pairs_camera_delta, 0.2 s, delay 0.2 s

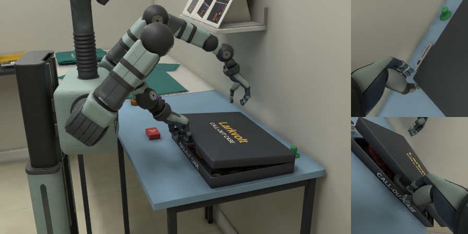R 16 75 1441, 12 91 39, 94 -23 25, 1, tips 13 31 105, 18 46 106, 3 44 105, -11 44 104. L 244 -61 1660, -21 92 33, -97 -16 -19, 31, tips 13 -17 105, 17 -61 105, 3 -61 105, -11 -62 102. Base. Camera 1484, -2 -93 -37

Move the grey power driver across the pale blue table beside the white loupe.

R: position x=+2 y=+1 z=-1 grip=-1 thumb thumb_x=+0 thumb_y=+0 thumb_z=+0 index index_x=+0 index_y=-4 index_z=-1 middle middle_x=+0 middle_y=+0 middle_z=+0 ring ring_x=+0 ring_y=-4 ring_z=-2 | L: position x=+2 y=+1 z=-1 rotation rx=-0.1 ry=-0.4 rz=-0.1 grip=+1 thumb thumb_x=+0 thumb_y=+0 thumb_z=+0 index index_x=+0 index_y=+0 index_z=+0 ring ring_x=+0 ring_y=+0 ring_z=+0 | base forward=+0 left=+0 turn_left=+0.0
